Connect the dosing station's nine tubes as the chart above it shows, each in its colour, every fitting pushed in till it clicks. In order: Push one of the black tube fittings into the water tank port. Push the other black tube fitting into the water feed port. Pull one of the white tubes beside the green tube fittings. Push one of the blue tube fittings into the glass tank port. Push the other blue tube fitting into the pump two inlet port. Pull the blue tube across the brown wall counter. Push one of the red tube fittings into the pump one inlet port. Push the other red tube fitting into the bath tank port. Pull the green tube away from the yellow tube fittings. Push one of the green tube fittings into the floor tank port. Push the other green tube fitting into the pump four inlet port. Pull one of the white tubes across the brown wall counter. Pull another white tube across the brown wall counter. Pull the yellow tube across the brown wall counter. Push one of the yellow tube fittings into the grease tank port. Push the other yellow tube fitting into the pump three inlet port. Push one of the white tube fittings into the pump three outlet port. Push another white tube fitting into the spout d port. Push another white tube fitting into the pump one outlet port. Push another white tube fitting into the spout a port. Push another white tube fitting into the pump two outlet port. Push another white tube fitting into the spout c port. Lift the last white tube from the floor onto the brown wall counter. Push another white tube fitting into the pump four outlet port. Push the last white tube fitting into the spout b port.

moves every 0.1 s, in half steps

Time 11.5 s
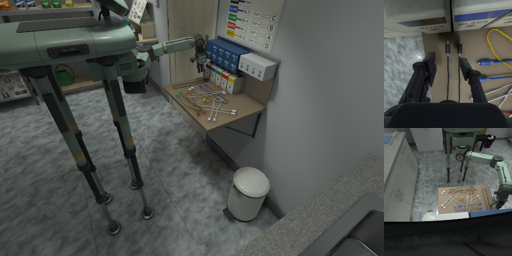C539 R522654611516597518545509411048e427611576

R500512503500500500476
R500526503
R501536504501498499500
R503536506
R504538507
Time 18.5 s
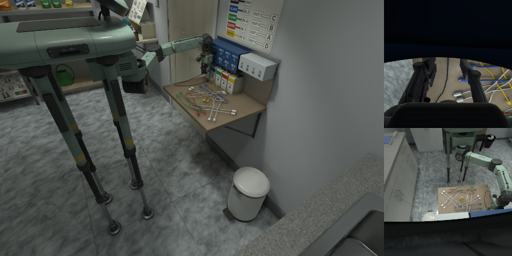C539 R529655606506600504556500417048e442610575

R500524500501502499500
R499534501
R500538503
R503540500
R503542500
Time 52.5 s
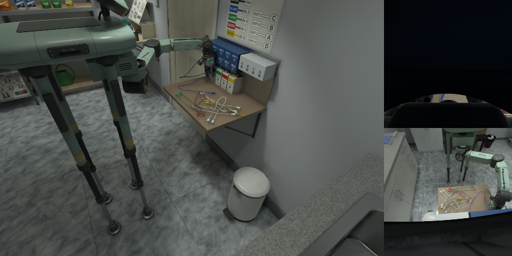C539 R536658606518598512553500415024e438602574

hold
R493484496
R486466491500502500524
R482446490
R485436490499506501500e490466493
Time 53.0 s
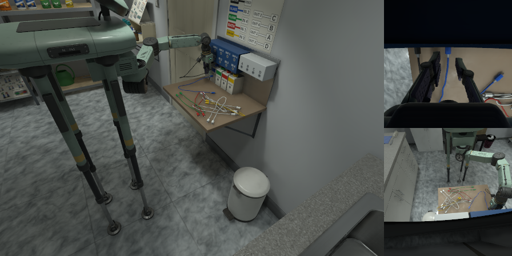C539 R533650605518598512552500415033e436599574

R492420494499516504500e506460489
R497406494497528506500e521460488
R502404479496532507500e524460485
R503418460496534507500
R506464435498534507500
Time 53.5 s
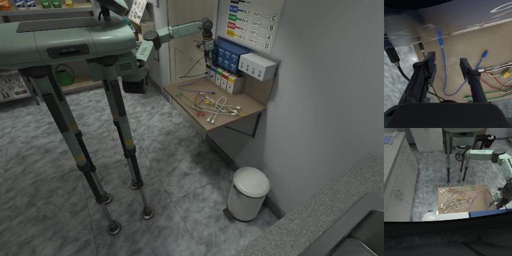C539 R533628598515599505529500404048e439589570

R508516417498532507500
R510548407498532507500e499512504
R508556408498534507500e501514504
R508558408500534508500e507516504
R508560411498532507500e514522506
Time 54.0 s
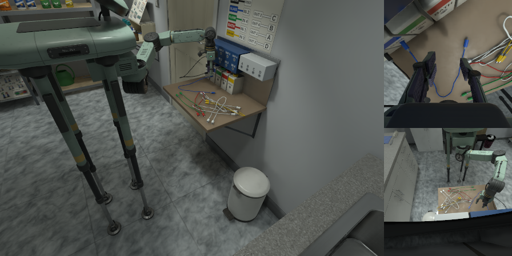C539 R535639577510599501502501400048e439591571

R508564419498526507500e514526506
R506564435499518504500e514526506
R506558458499510501500e511524506
R504546482
R501526496
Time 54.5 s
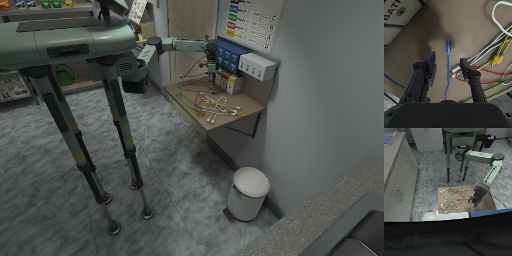C539 R536654563507600500487501401048e442597572

hold
R500500500
R500500500
R500502500500500500476
R501514501
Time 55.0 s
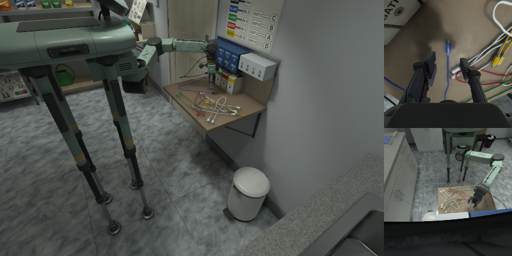C539 R536655563507600500488501401045e442598573

R501526501
R501534501499500499500
R503536500
R503538500e500516503
R504542499e501512501
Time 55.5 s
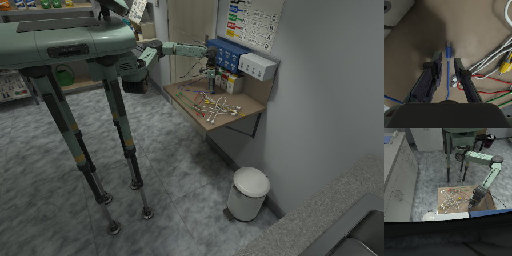C539 R537664563508600499488500401024e443603574

R503538500
R503530500
R500518500
hold
hold
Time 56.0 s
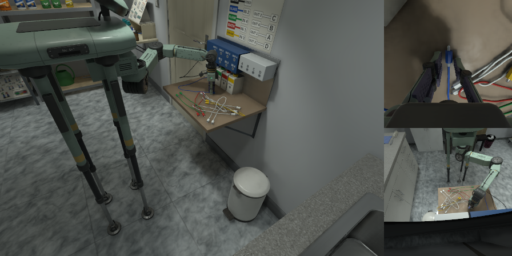C539 R537669563508600500487500401024e443605574

R500504500500498500476
hold
hold
hold
hold
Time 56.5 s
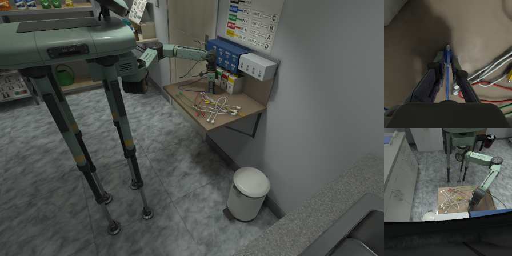C539 R537669563508600500488501401013e443605574

hold
hold
hold
R499482499
R497460500
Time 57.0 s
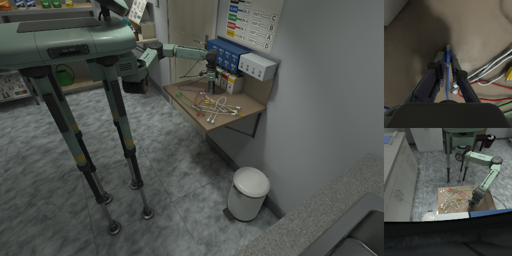C539 R537667563508600500488501401012e443605574

R494430508500494500500
R491412520500486500500e490456493
R490404530500470500500e489444489
R490406538499456501500e495444486
R490408541499450501500e499448484
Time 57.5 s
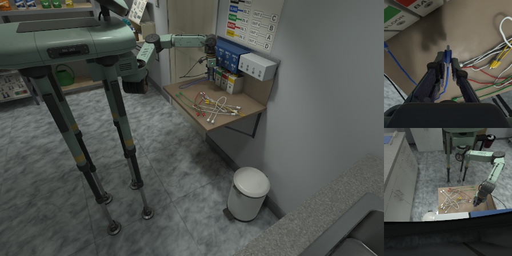C539 R535644570508600501513500401012e441594572

R491406545501448501500e500448483
R490408544501450501500e504450482
R495412544499452501500e512454480
R512438552499464501500
R532464561501476501500
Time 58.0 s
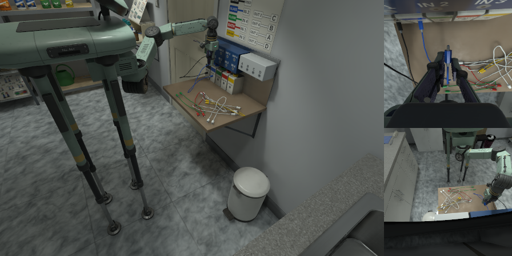C539 R535624582506600503550499413012e443582567

R538496553
R533510537503496500500
R518514519
hold
hold
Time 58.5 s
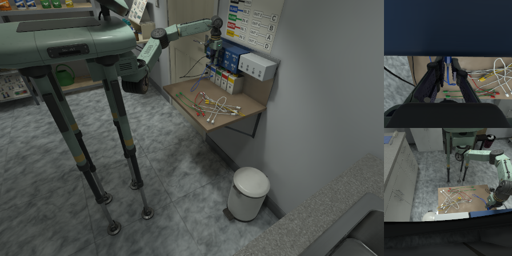C539 R541625589505600504553501415012e452584566

R500500500
hold
hold
R507500504
R514500509500502500500
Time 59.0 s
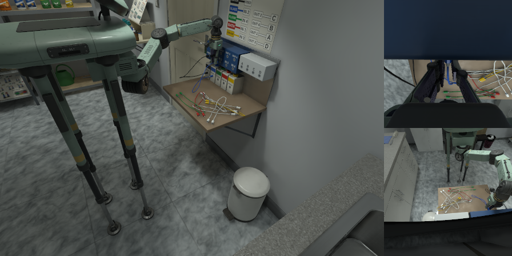C539 R542625589506600504553501415012e452584566

R517502509
R514502506
R513500507
R514500509
R518500510
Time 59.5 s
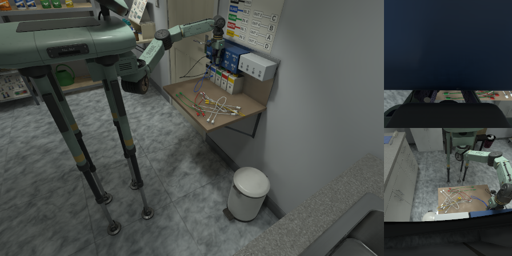C539 R545625591505600504552501415012e458586564

R518500510
Re510496493
R510500504
hold
hold
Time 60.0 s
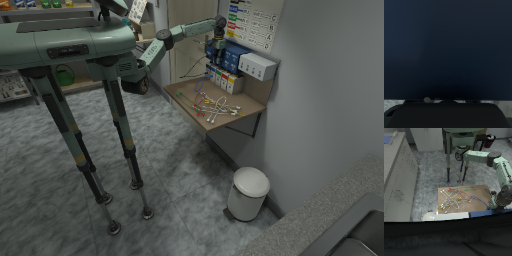C539 R546625592504600503552501415012e460585563

R504500501
R499500499
hold
R499500499
hold
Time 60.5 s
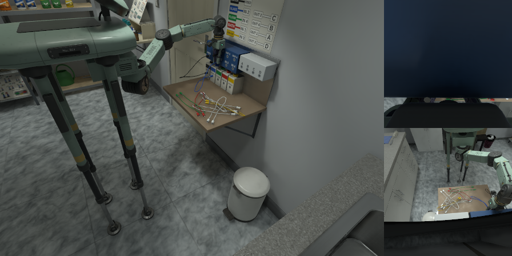C539 R546625592506600504552501415012e458585564

hold
R501500499500500500514
R501500499500500500511
hold
hold
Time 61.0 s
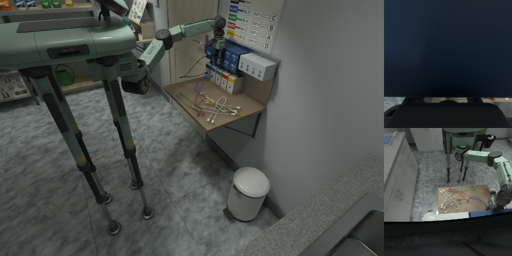C539 R546625592506600504552501415023e458585564

hold
R493480496
R487464487500500500540
R486458466500500500540
R489472440499500501540e479474495
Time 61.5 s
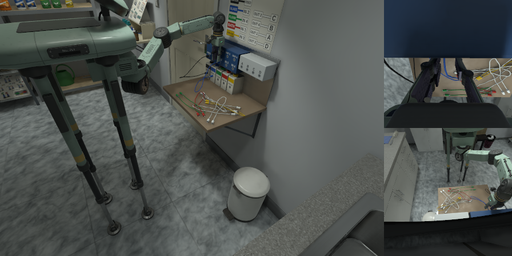C539 R544618587506600504552501415032e456582563

R494492416497500503540e477478497
R497508397497500503540e482486498
R499524390497500503540e490508507
R497532388497500503540e497522511
R490534392497500503540
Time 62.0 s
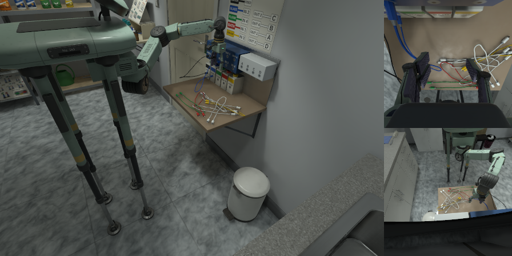C539 R542623560504600503552501415076e452581564

R480536394497500503540
R469536396497500503540
R457540399e482502507
R453538406497500503500e486516511
R449536405e493532515
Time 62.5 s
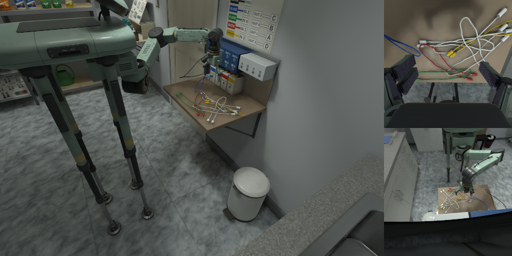C539 R532632534502600503552501415119e449583566

R450536409494500503500e498530513
R452534413e497512506
R463526433497500503500
R472520452
R488510476
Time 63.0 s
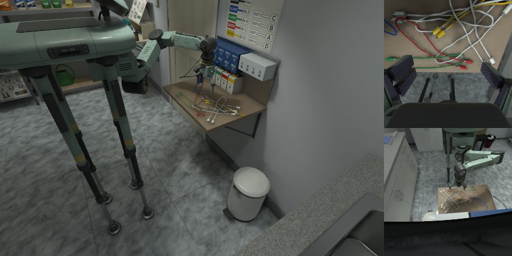C539 R522639516500600501552501415120e448586567

hold
hold
hold
R503506514499494501460
R507514533500488500460
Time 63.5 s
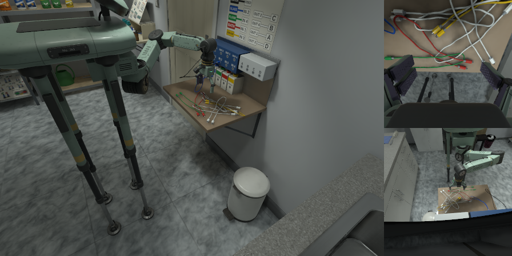C539 R522640518500600500555500416117e448587568

R509524558500478500460
R510530574500470500460
R510538582500466500460e472514511
R510544585500466500460e473514510
R508548579501466499460
